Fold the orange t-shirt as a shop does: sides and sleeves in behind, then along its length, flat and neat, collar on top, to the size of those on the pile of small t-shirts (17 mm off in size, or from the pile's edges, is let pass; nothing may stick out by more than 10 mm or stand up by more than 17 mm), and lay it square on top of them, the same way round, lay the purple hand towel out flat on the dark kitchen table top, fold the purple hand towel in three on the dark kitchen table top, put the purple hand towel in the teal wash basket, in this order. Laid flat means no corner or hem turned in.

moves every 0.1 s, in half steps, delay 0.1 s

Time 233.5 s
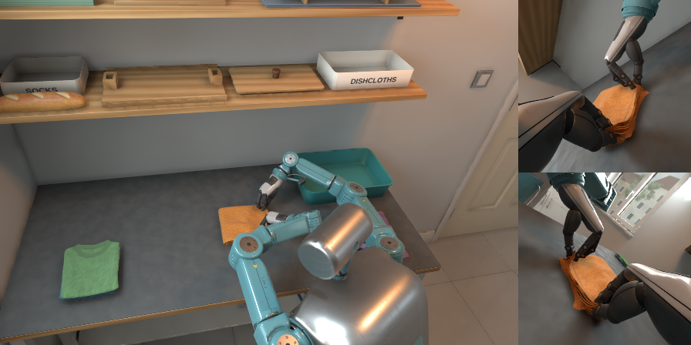C539 R522779533479596480430471434000t515535625i521548625m506550626e606751524 L528779502473595514585530456000t515465625i522450625m505449625e505734438

R495470498503498497500 L497470499498500494500
R495470498503498497500 L496472500496500495500e495474493
R495472498504500494500 L494472500496500495500e499462492
R495472498504500494500 L494472500498500494500e499462492
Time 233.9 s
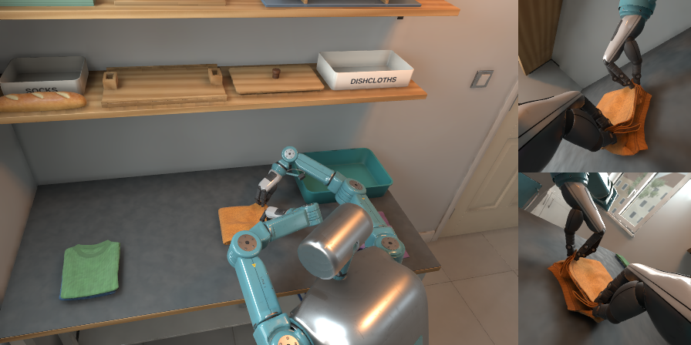C539 R521773533482597482430475433000t515535625i521548625m506550626e603747524 L527772501477597511586526455000t515465625i522450625m505449625e504728437

R493474498504500494500 L494474500498500494500e497468491
R494478500505500496500 L494478500498500494500e495476491
R494480500503500497500 L496480500498500494500e497478492
R497488499 L497488499
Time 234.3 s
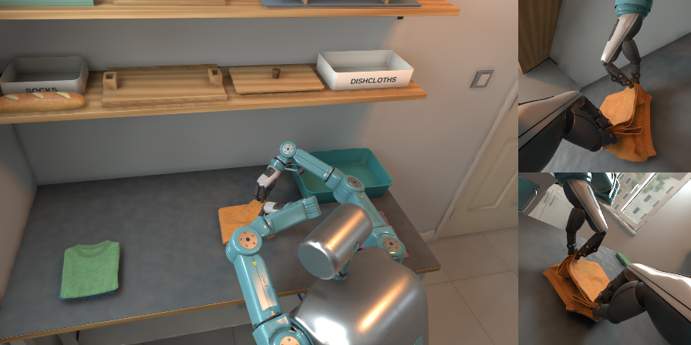C539 R520768532485598485429479433000t515535625i521548625m506550626e601744524 L526768501481598510587522455000t515465625i522450625m505450625e504724435

R497496499502500499500
hold
hold
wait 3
R504508500 L503508501
